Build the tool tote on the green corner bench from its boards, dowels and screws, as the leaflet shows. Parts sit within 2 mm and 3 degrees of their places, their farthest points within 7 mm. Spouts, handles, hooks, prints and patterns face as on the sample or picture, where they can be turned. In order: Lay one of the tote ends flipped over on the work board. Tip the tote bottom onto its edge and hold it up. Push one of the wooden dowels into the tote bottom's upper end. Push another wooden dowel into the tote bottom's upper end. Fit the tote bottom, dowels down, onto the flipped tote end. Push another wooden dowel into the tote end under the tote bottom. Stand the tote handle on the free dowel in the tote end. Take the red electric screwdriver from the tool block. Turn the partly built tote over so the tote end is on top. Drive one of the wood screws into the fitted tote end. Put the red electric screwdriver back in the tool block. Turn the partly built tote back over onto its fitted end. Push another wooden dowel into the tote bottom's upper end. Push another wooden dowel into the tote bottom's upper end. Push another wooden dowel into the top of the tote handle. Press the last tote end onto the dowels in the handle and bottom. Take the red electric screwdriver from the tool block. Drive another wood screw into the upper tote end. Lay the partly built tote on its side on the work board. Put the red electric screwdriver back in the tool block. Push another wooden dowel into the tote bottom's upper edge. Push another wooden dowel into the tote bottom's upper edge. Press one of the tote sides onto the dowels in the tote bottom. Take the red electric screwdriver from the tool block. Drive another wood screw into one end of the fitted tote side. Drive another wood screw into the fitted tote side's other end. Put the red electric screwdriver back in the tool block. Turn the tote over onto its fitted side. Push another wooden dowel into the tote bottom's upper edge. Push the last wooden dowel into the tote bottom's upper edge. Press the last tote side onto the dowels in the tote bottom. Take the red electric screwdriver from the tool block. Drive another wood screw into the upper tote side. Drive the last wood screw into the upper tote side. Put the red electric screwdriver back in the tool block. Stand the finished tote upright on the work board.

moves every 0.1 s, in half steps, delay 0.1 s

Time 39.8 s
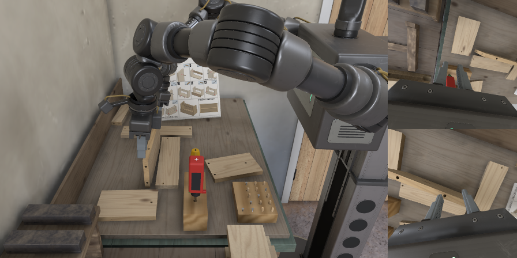C531 R464645507474596487443496582046e520550556 L472614408492600505499495600022e525532365

R503500448520436487500e483506416 L508474472493504489500
R501498449517436486500e487508415 L504490489
R501500449515436486500e490512412
R501500451515436486500e493518407 L500500500
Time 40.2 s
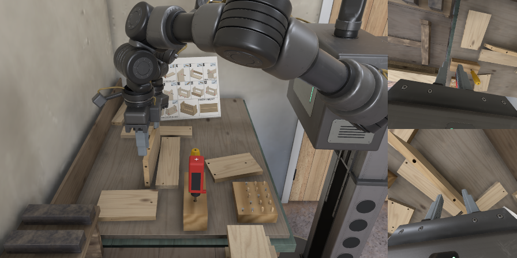C531 R464645497488599493413493548046e517551539 L475607401500600501503499600022e526527367

R502498456511446487500e496524419
R502500465510456490500
R501510479506470492500
R500520492503484497500
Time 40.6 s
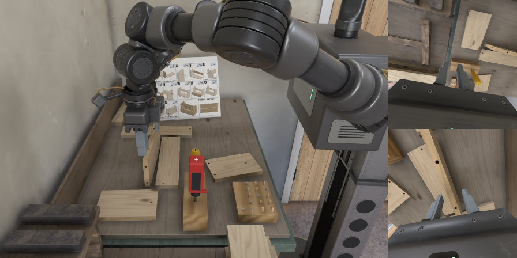C531 R464645488498600499401499510046e516554522 L475607400500600500502500600022e526527368

R500518498
hold
hold
hold
